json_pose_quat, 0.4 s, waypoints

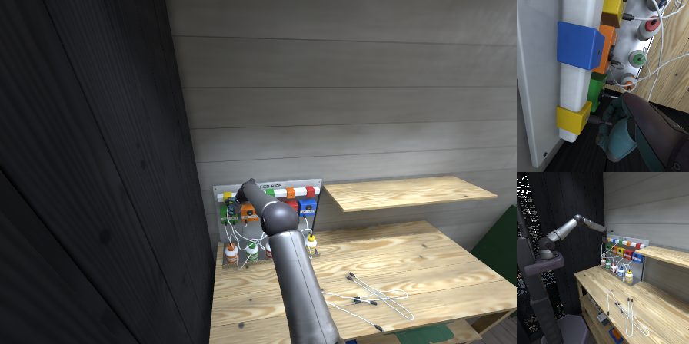R 804 225 400, 47 83 -29, 0 -33 -94, 0, tips 18 40 104, 19 54 106, 6 45 63, -10 41 57, -22 41 52. Base. Camera 34 144 1011, 87 -12 -47, -13 -99 0
{"arm": {"position": [0.804, 0.225, 0.400], "rotation": [0.561, -0.792, 0.140, -0.196], "gripper": 0.000, "thumb": [0.018, 0.040, 0.104], "index": [0.019, 0.054, 0.106], "middle": [0.006, 0.045, 0.063], "ring": [-0.010, 0.041, 0.057], "little": [-0.022, 0.041, 0.052]}, "base": [0.000, 0.000, 0.000]}

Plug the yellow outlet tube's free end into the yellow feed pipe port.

{"arm": {"position": [0.804, 0.224, 0.400], "rotation": [0.561, -0.792, 0.140, -0.197], "thumb": [0.022, 0.063, 0.087], "index": [0.024, 0.031, 0.088], "middle": [0.007, 0.045, 0.063], "ring": [-0.011, 0.042, 0.056], "little": [-0.022, 0.042, 0.051]}}
